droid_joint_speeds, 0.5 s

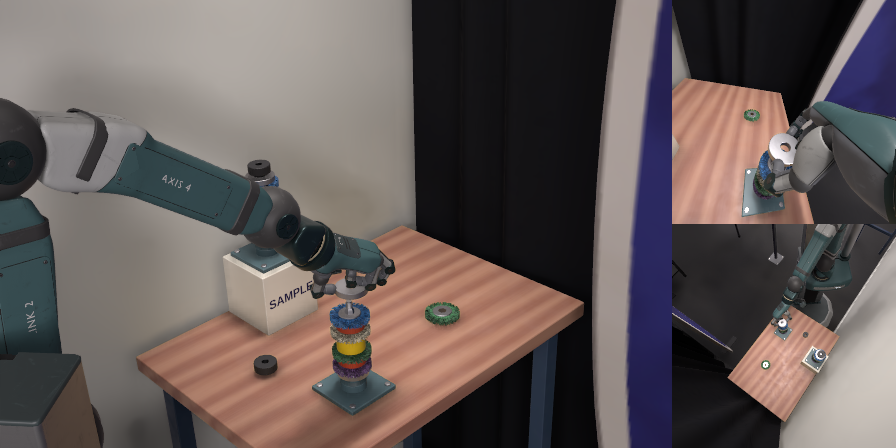R joints 42 -4 131 10 35, 425 -289 168, 37 13 -92, 35 -94 1, 26, tips 16 19 106, 16 76 107, 6 45 63. Torso joints 531. Base. Camera -677 -455 847, 88 14 -46, 13 -99 -6

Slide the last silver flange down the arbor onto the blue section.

[0.00, -0.01, 0.02, -0.02, 0.01, 0.89, 0.000, 0.000, 0.000, 0.000, 0.000, 0.000, 0.000, 0.000, 0.000, 0.000, 0.000, 0.000, 0.000]
